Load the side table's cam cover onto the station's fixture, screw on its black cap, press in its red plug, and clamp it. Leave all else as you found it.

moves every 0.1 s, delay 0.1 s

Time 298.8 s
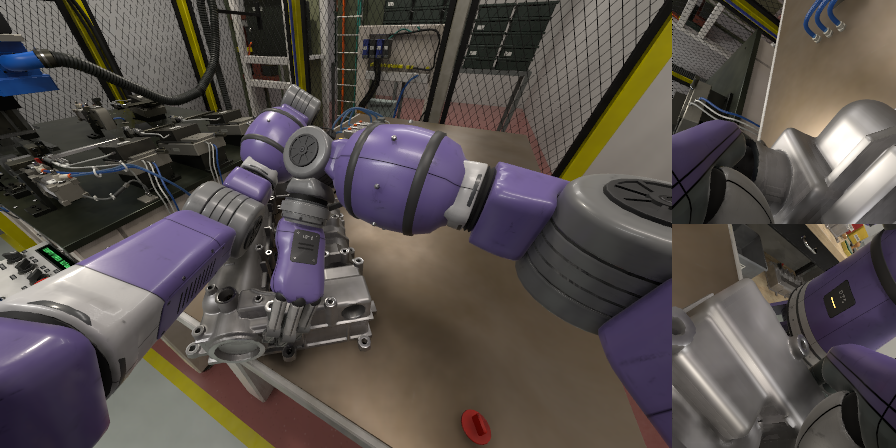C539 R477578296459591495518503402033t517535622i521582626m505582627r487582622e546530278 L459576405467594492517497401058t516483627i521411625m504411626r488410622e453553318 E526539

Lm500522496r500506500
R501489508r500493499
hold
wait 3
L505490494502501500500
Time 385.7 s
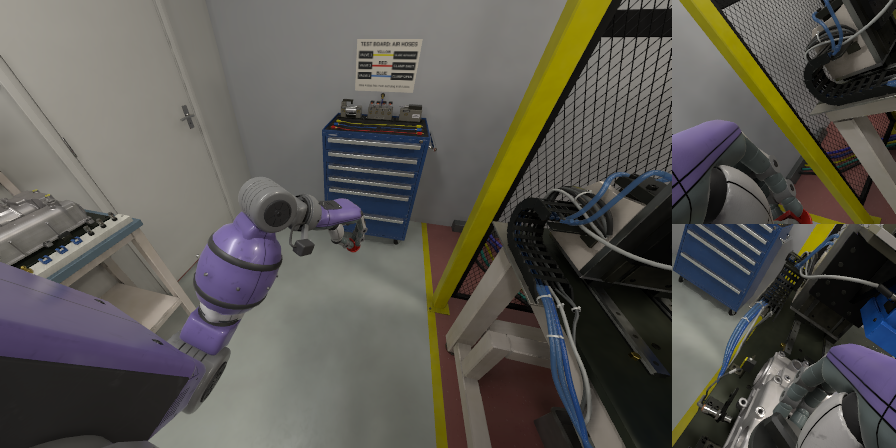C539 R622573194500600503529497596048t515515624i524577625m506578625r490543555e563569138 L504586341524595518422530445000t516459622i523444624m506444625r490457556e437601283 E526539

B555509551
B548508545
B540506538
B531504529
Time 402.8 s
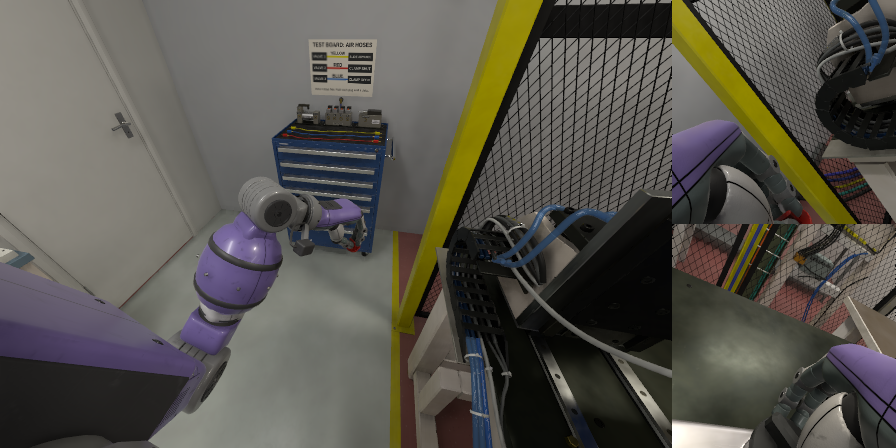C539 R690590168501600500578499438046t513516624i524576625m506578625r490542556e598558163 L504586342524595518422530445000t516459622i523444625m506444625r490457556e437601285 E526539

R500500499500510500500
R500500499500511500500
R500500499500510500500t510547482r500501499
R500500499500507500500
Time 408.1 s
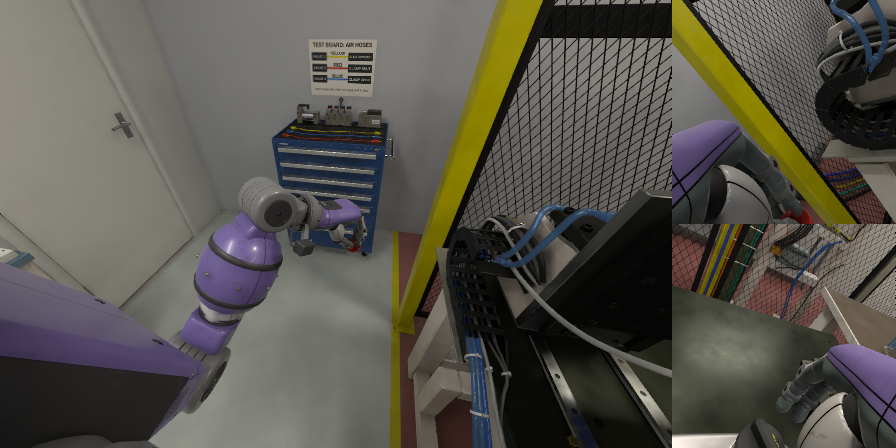C539 R686577172501600500574499433065t516507624i524586625m506587625r490540566e601556166 L504586342524595518422530445000t516459623i523444625m506444625r490457556e437601285 E526539

R489498514500481500500
R489497513500481500500e490509492 Lt500490496i499505499m499506497
R488498513501482500500e490508492
R487498513501482500500e490509493
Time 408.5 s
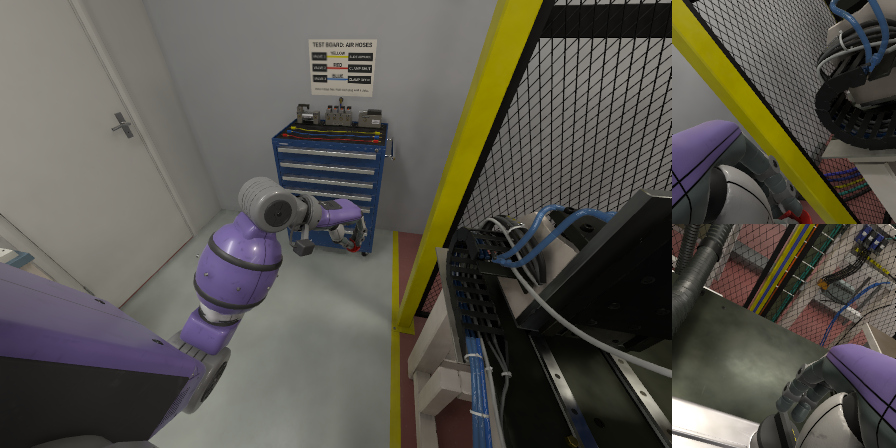C539 R681576178501600500590499456065t516507624i524586625m506587625r490540566e596561162 L504586341524595518422530445000t516458623i523443625m506444625r490457556e437601285 E526539

R487498512500481500500e491508494
R486499512500481500500e491507494
R486498511501481500500
R485499511501481500500
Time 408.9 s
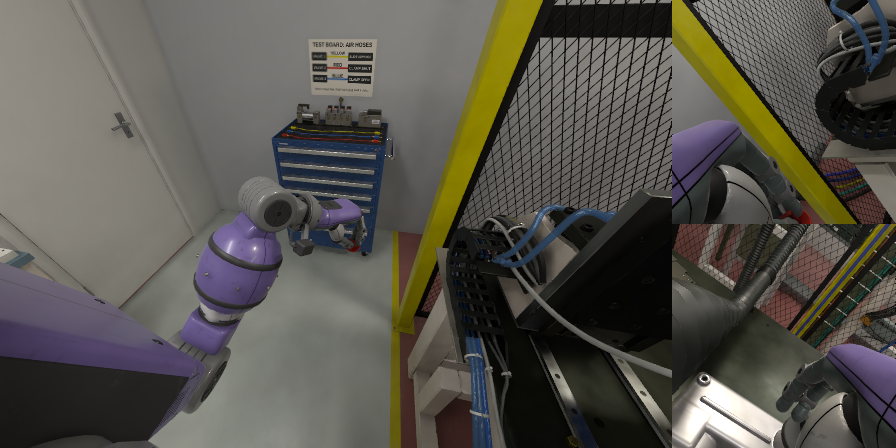C539 R675576183502600500598499482065t516507624i524586625m506587625r490540566e592564160 L504586342524595518422530445000t516458623i523443625m506444625r490457556e437601285 E526539

R484499511500482501500
R483499511500482501500
R483499510500482500500
R482499510500481500500
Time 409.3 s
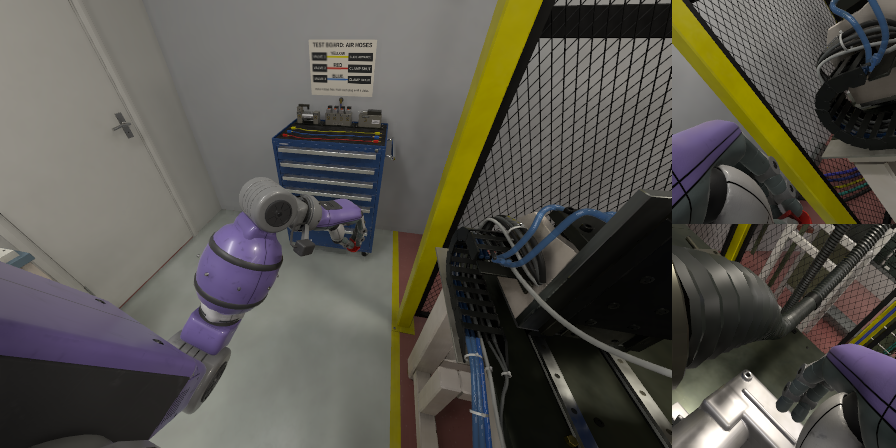C539 R668575188501600501600499509065t516507624i524586625m506587625r490540566e588568158 L504586342524595518422530445000t516458623i523443625m506444625r490457556e437601285 E526539

R482499509501481500500
R481500509501481500500
R480500509500482500500
R480500508500482501500
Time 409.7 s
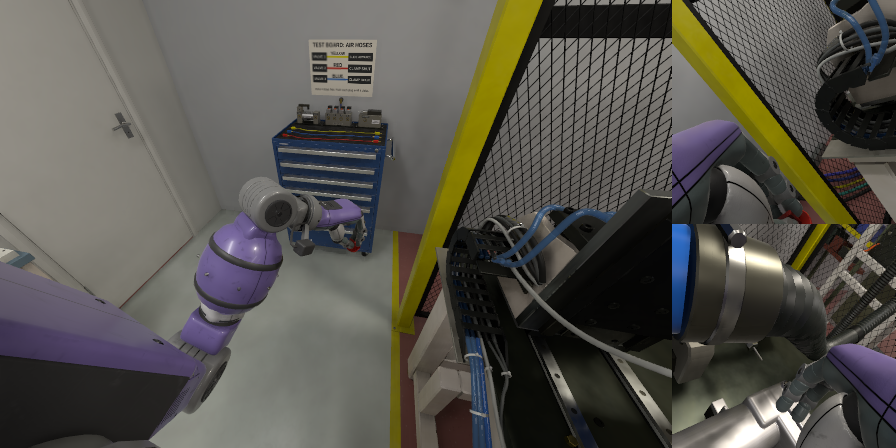C539 R661575192502600501593498536065t516507624i524586625m506587625r490540566e584571156 L504586342524595518422530445000t516458623i523443625m506444625r490457556e437601285 E526539

R479500508500482501500
R478500508500481500500
R477501507500481500500
R477501507501482501500
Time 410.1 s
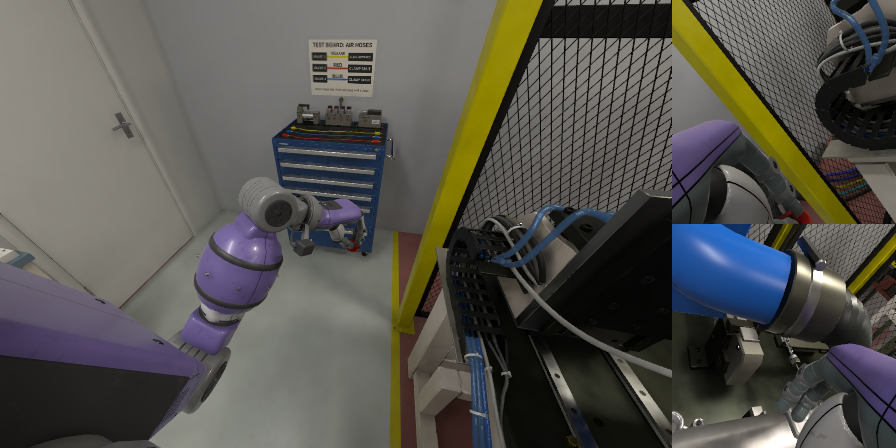C539 R651575195502600501580498560065t516507624i524586625m506587625r490540566e581573155 L504586342524595518422530445000t516458623i523443625m506444625r490457556e437601285 E526539

R476500507501481501500
R476501507500481501500
R475501506500482500500e491500493
R474501505500482500500e488496488
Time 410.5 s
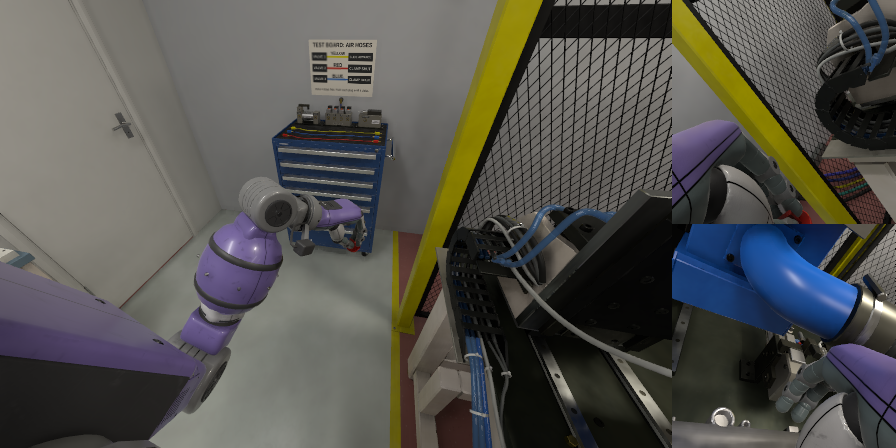C539 R641575198501600502560498580065t516507624i524586625m506587625r490540566e578575155 L504586342524595518422530445000t516458623i523443625m506444625r490457556e437601285 E526539

R473501505500481500500e488492486
R475501505500483501500e489490486
R478502504500485501500e490493489
R482501503501488501500e493499495
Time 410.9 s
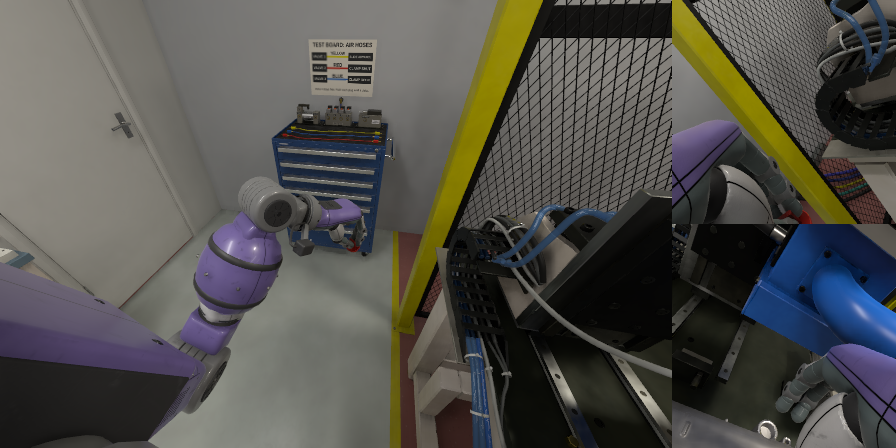C539 R630575200501600501538499592065t516507624i524586625m506587625r490540566e573572149 L504586341524595518422530445000t516458623i523443625m506444625r490457556e437601285 E526539

R486501503501490500500e496500498
R491501502500494500500e497501499
hold
R499500500
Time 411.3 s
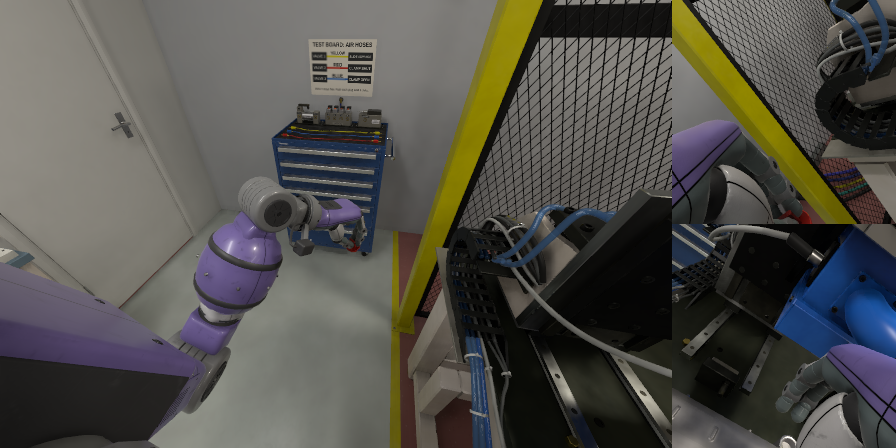C539 R625576201501600502526498596065t516507624i524586625m506587625r490540566e571573148 L504586342524595518422530445000t516458623i523443625m506444625r490457556e437601285 E526539

R500501500500500501500
hold
hold
B500500499
B499501494
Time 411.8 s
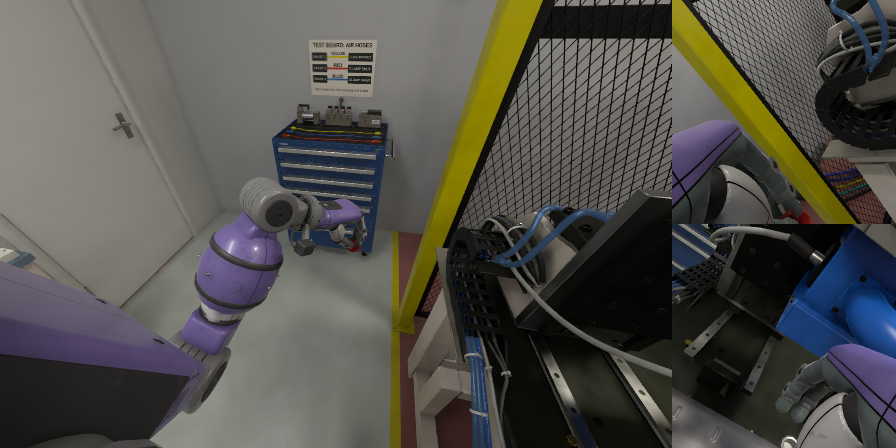C539 R625576201500600502526498596065t516507624i524586625m506587625r490540566e571573148 L504587342524595518422530445000t516458623i523443625m506444625r490457556e437601285 E526539

B498503486
B497506478
B496508471
B495509464
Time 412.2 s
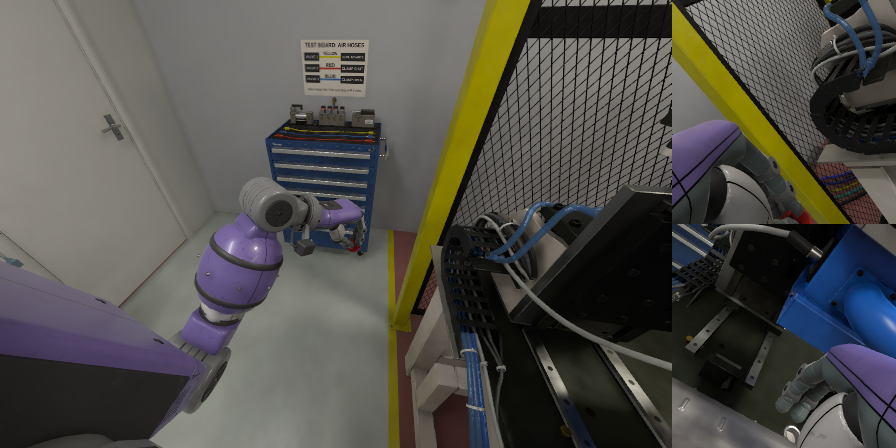C539 R625576201500600502526498596065t516507624i524586625m506587625r490540566e571573148 L504587342524595518422530445000t516458623i523443625m506444625r490457556e437601285 E526539

B494511457
B493512451
B493514445
B492515440
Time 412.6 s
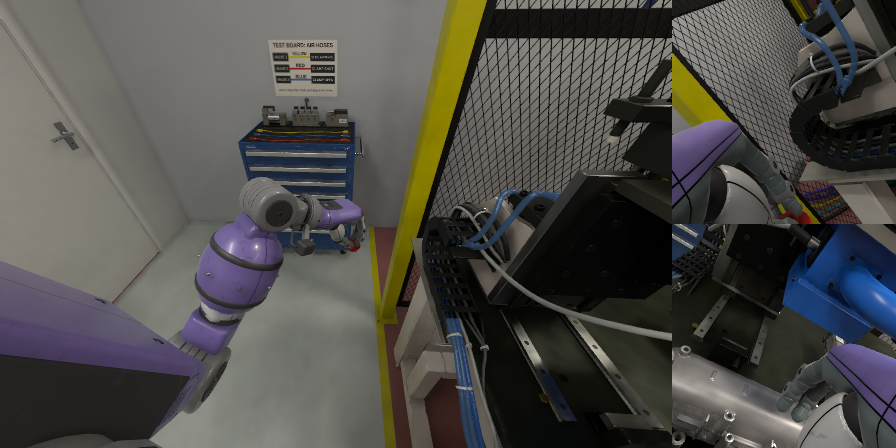C539 R625576201500600502526498596065t516507624i524586625m506587625r490540566e571573148 L504587342524595518422530445000t516458623i523443625m506444625r490457556e437601285 E526539

B491517435
B491518430
Li499506498m500505498 B490519424
B490520422
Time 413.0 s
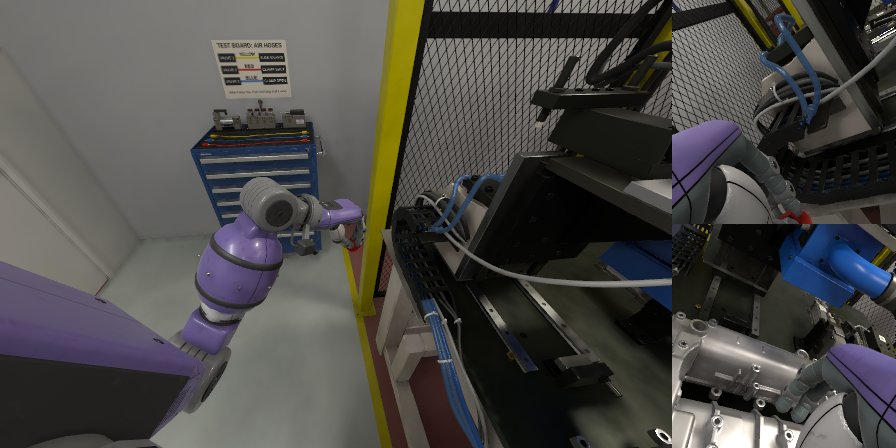C539 R625576201500600502526498596065t516507624i524586625m506587625r490540566e571573148 L504587342524595518422530445000t516458623i523443625m506444625r490457556e437601285 E526539

B490521419
B490521417
B489522415
B489522415
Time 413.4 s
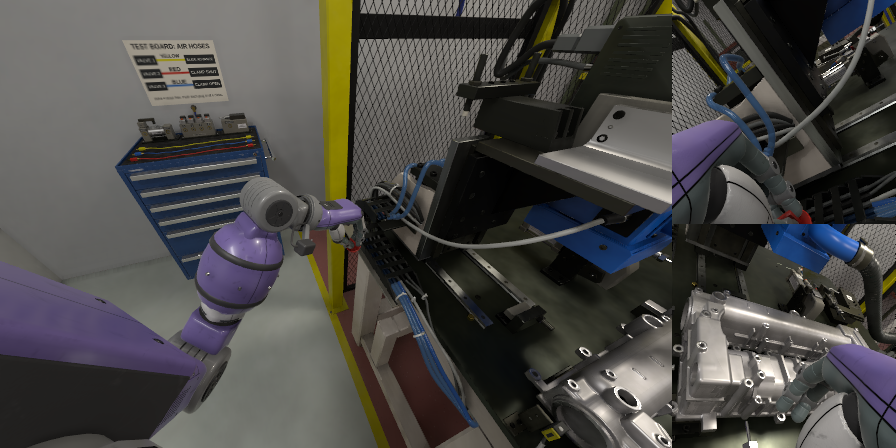C539 R625576201500600502527498596065t516507624i524586625m506587625r490540566e571573148 L504587342524595518422530445000t515458623i523444625m506444625r490457556e437601285 E526539

B489522412
B489522412
B489522414
B489521418
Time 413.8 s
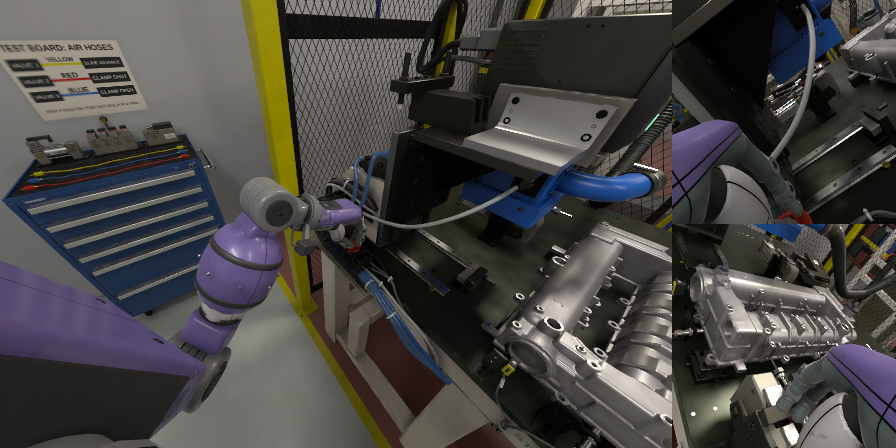C539 R625576201500600502527498596065t516507624i524586625m506587625r490540566e571573148 L504587342524595518422530445000t515458623i523444625m506444625r490457556e437601285 E526539

B490521419
B490521421
B490520424
B490518428
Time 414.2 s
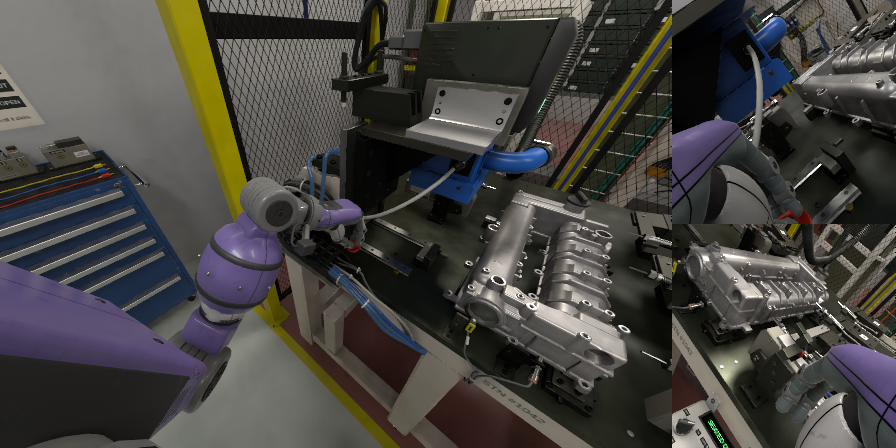C539 R625576201500600503527498596065t516507624i524586625m506587625r490540566e571573148 L504587342524595518422530445000t515458623i523444625m506444625r490457556e437601285 E526539

B491516433
B492515440
B493514444
B494513449
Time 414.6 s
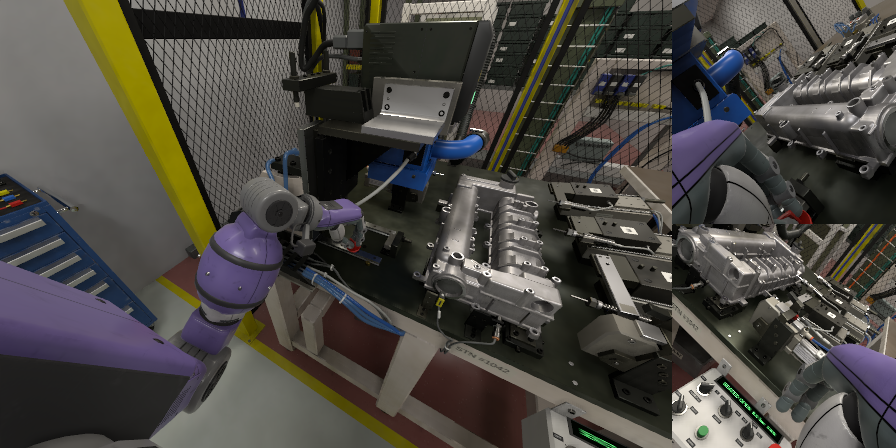C539 R625576201500600503527498596065t516507624i524586625m506587625r490540566e571573148 L504587342524595518422530445000t515458623i523444625m506444625r490457556e437601285 E526539

B494511456
B495510463
B496508470
B497506477
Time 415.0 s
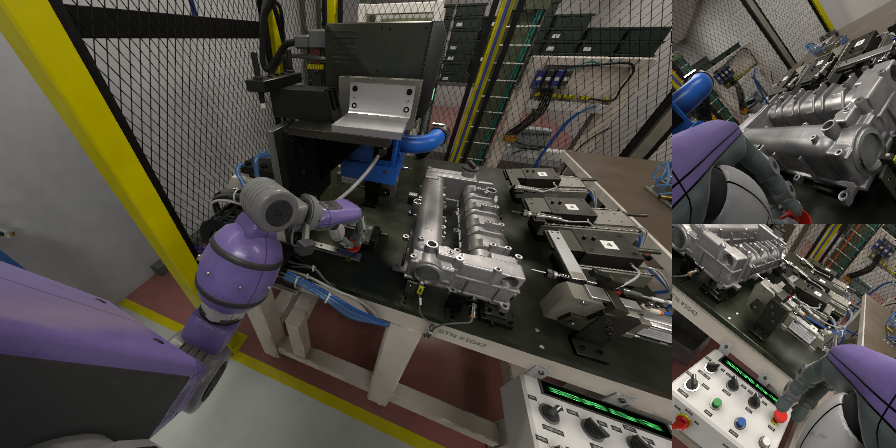C539 R625576201500600502526498596065t516507624i524586625m506587625r490540566e571573148 L504587342524595518422530445000t515458623i523444625m506444625r490457556e437601285 E526539

B497503484
B498502492
hold
hold
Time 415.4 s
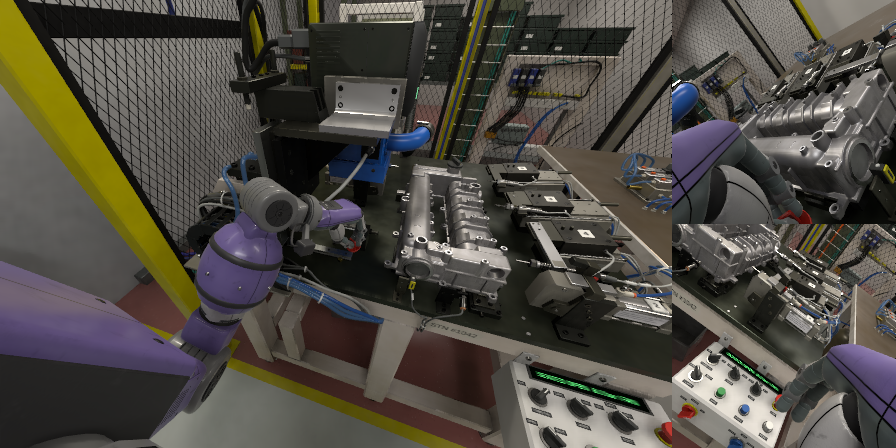C539 R625576201500600502527498596065t516507624i524586625m506587625r490540566e571573148 L504587342524595518422530445000t515458623i523444625m506444625r490457556e437601285 E526539

hold
hold
hold
B501500499
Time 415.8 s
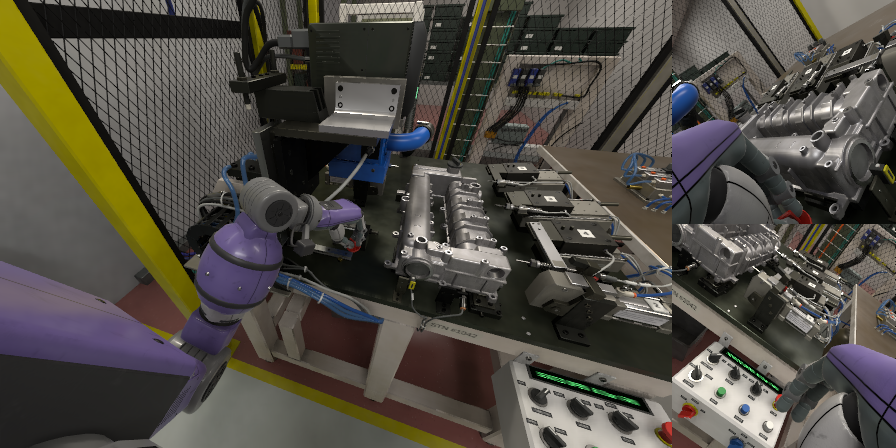C539 R625576201500600502526498596065t516507624i524586625m506587625r490540566e571573148 L504587342524595518422530445000t515458623i523444625m506444625r490457556e437601285 E526539

B508499492
B521497479
B535495464
B547492452
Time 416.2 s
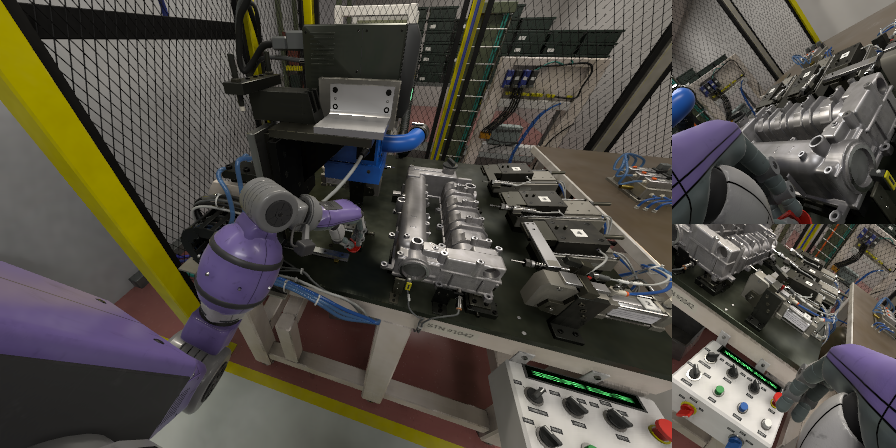C539 R625576201500600503527497596065t516507624i524586625m506587625r490540566e572573149 L504586342525595518422530445000t515458623i523444625m506444625r490457556e438601286 E526539

B555490444
B560489438
B562489436
B561489438
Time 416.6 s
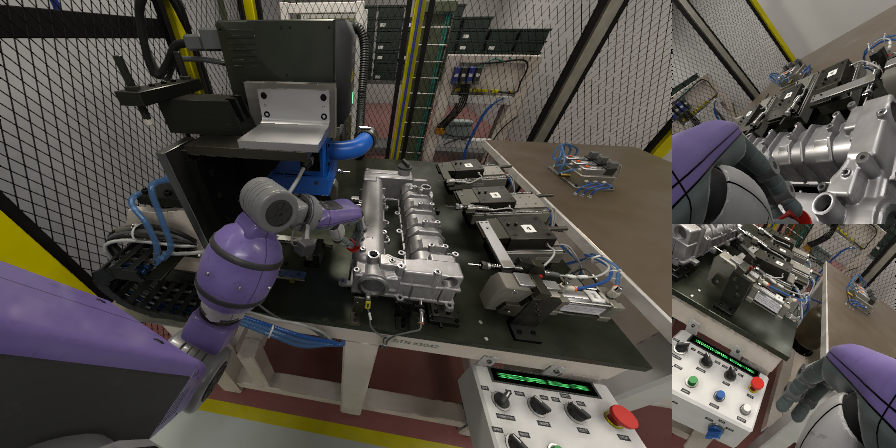C539 R625576201500600502527498596065t516507624i524586625m506587625r490540566e571573148 L504587342524595518422530445000t515458623i523444625m506444625r490457556e437601285 E526539

B555490444
B546492452
B535495463
B520497479
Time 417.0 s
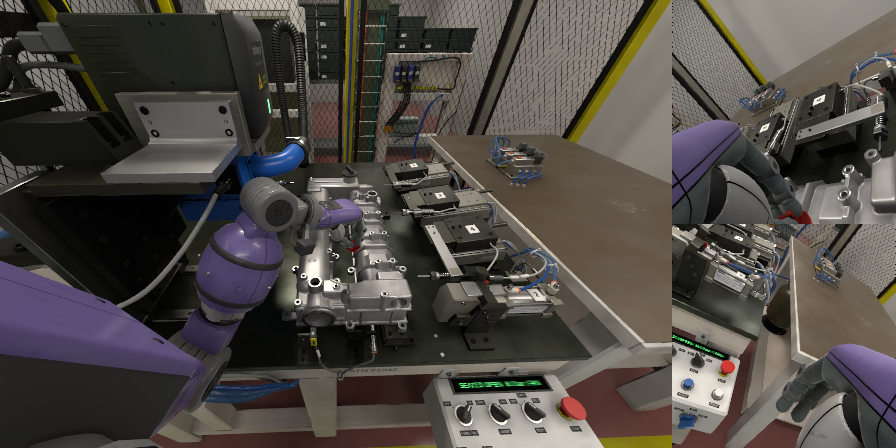C539 R625576201500600502526498596065t516507624i524586625m506587625r490540566e570573147 L504587342524596517422530445000t515458623i523444625m506444625r490457556e437601284 E526539

hold
hold
hold
hold
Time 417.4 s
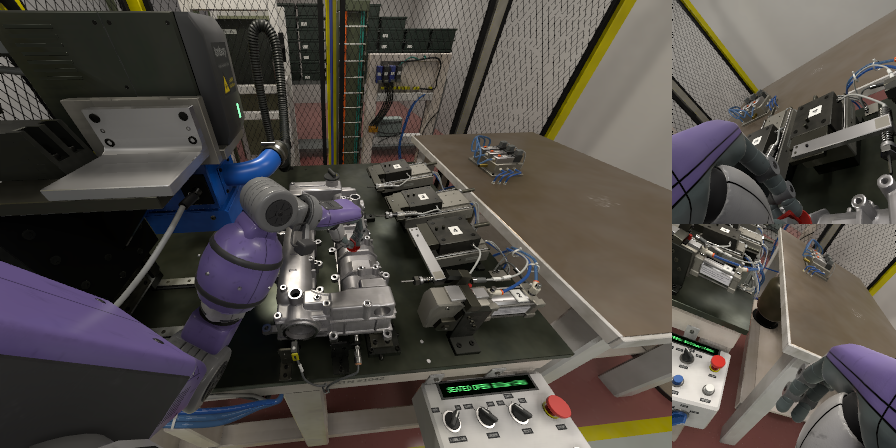C539 R625576201500600502526498596065t516507624i524586625m506587625r490540566e571573148 L504587342524595517422530445000t515458623i523444625m506444625r490457556e437601285 E526539

hold
hold
hold
hold
